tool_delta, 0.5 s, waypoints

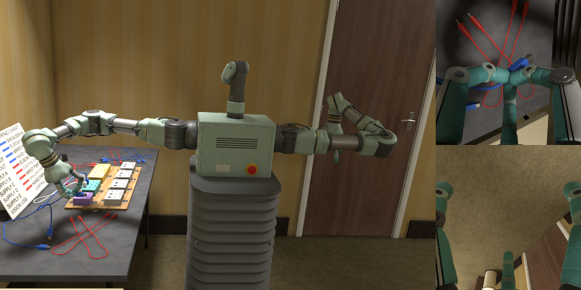R 540 444 1532, 1 100 0, -9 0 100, 142, tips 0 -82 147, 71 41 147, -71 41 147. L -496 571 1196, 40 89 24, 76 -47 46, 1, tips 0 8 130, 8 -2 133, -9 -3 133. Base. Camera 719, 2 27 96, 100 -7 0

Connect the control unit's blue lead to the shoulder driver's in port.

R494500503500501500500 L498506499501500500499t500496498i488504492m511504492 B499422497
